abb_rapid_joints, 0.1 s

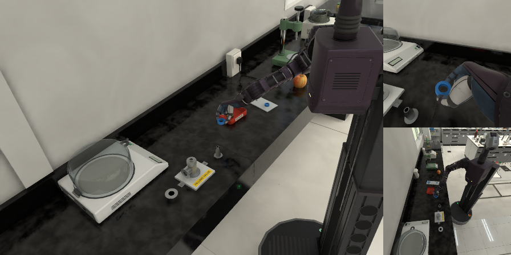R joints -3 53 -31 116 1 -48 108, 441 -223 137, 36 46 -81, 80 -60 0, 20, tips 13 16 104, 13 61 105, 5 37 55, -8 35 49, -18 35 44. Torso joints 840. Base. Camera 282 902 970, 21 -77 -60, -98 -18 -10
MoveAbsJ [-2.6,52.9,-31.0,116.1,1.0,-47.6,107.6], vmax, fine, tool0;
g_MoveTo 20.1;
Set_thumb [13.2,16.2,104.1];
Set_index [13.1,61.0,105.1];
Set_middle [5.4,36.9,54.6];
Set_ring [-8.1,35.2,48.9];
Set_little [-18.5,34.6,44.0];
Set_torso [840.3];
Set_base [0.0,0.0,0.0];

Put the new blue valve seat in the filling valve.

MoveAbsJ [-2.2,52.4,-31.3,116.3,0.8,-48.4,107.3], vmax, fine, tool0;
g_MoveTo 5.2;
Set_thumb [13.2,21.8,103.2];
Set_index [13.7,56.4,104.3];
Set_middle [5.4,36.8,55.8];
Set_ring [-8.2,35.1,49.3];
Set_little [-18.3,34.6,44.1];
Set_base [5.7,11.8,0.0];
